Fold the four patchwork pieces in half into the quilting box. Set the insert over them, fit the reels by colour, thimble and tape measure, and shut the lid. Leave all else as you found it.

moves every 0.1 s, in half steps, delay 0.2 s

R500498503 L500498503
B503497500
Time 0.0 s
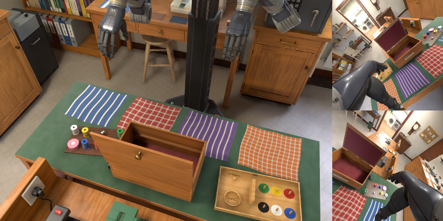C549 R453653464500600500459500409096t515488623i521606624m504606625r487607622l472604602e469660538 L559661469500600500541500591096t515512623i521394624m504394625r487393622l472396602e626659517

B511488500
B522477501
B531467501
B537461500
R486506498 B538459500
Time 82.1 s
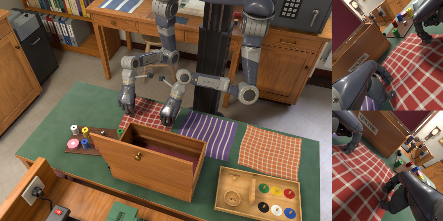C549 R453758478500600498481498402022t515519624i524554626m506558625r490540567l479539559e501737560 L497758459499600499556501583023t515483624i524446626m506445626r490460566l479461560e589727474

R501504502t500501500m500495500 Li500506499m500506500
Ri500497499m500495500 L501506502t500495500i499501500m500501500
Rm500495500 Lt501488499i498503499m499503498r500500499l500500499
Rm500495500 Lt501482497i498505498m499505497r500500497l501500497
R501506502t501508499i499500500m500499499r500500499 Lt502480496i498507497m499507496
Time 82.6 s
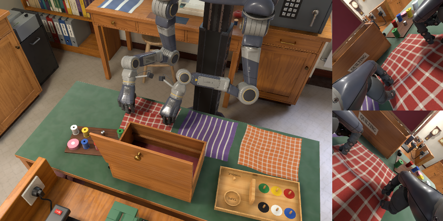C549 R453758478500600499481498402015t515519624i524547625m506551625r490540567l479539559e501737560 L497758460500600499556501583015t515481624i523453625m506451625r490460566l479461560e589727474

Rt501514498i498497499m500498498r500500497l500500499 Lt501484497m500506498r500500497
Rt501519497i498494498m500496497l501500497 Lt501489498m500504499r500500497l501500497
Rt501517497r500500497
Rt501513497i499495498m499495498r500500497 Lt501489497r500500497
R500504500t501511497m499495498r500500497l501500498 L503506500m499504498r500500497l500500498
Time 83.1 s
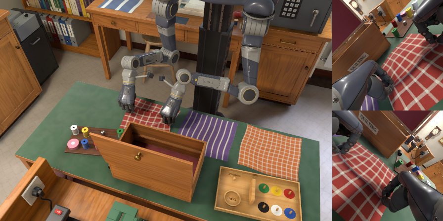C549 R453759479500600499481499402000t515531623i523544623m506546623r490540563l479539557e501737560 L497758460500600499556501583000t516468623i523455624m506456623r490460561l479461555e589727474

Rr500500497l500500498 Ll500500498
Rm500496499r500500497l500500498 Lr500499498l500499498
Rl500500498 Lr500499498
Rt501512497m500496498r500501497l500501498 Ll500499499
Rl500501498 Lr499499499l500499499
hold
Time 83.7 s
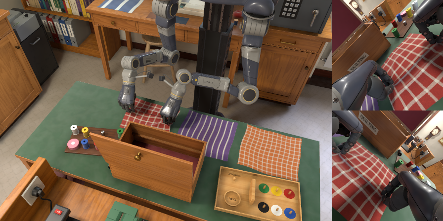C549 R453759479500600498481498402000t515531623i523543623m506544624r490540559l479539554e501737560 L497759460499600499556501583000t516468623i523455624m506456624r490460558l479460552e589727474

R500500500r499501499l500501499 L503502500r499498499l500499499
R500490500l500501499 L501492502
R500476500t501512497m499496498 L500478500
R501460502500502500500r500501499l500501499 L501462502
R501454502 L503454500
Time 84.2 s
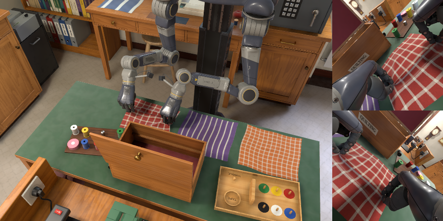C549 R453757478500600498481498402000t515532623i523544623m506544624r490541557l478541551e501737559 L497757460500600499556501583000t516468623i523455624m506457624r490458556l478459551e588727474

R501452502t501512497r500502499 L503454500500498500500
R500454500 L501454502
R499454498 L500454500
R500454497502500499500i498496498 L499454498e482480474
R500454497 L500454497
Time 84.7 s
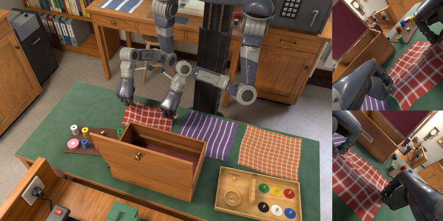C549 R453745478500600499480499402000t515533624i524544624m505544624r490543556l478542551e497737554 L497745460500600499555501583000t516468623i523455624m506457624r490458556l478459551e585724471

R500454497 L499454496
R499454496 L498454497502500499500
R499454496 L498454494
R498454494 L498454494
R498458494 L498460494
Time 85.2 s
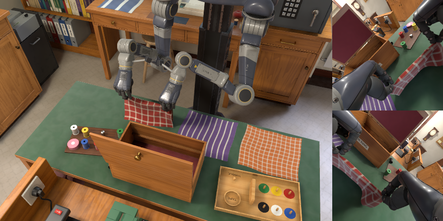C549 R452733477500600499480499402000t515533624i523543623m505544624r490543556l478542551e490736546 L496733459500600500555500583000t516468623i523455624m506457624r490458556l478459551e579719465

R499468496 L499468496
R502480499 L502480499
hold
R501496502
hold
